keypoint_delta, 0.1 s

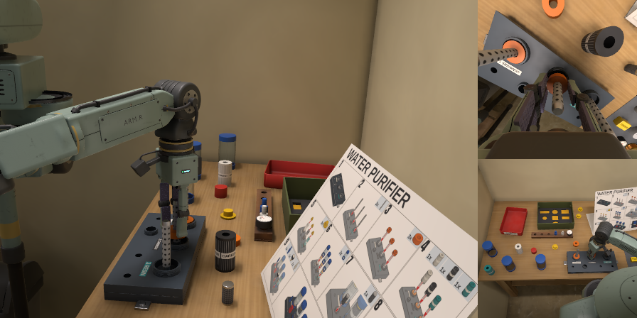R -109 378 799, 0 100 0, 53 0 -85, 36. Base. Camera 459, 1 29 96, 100 -4 0

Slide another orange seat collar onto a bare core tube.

R499511500519500470481500531
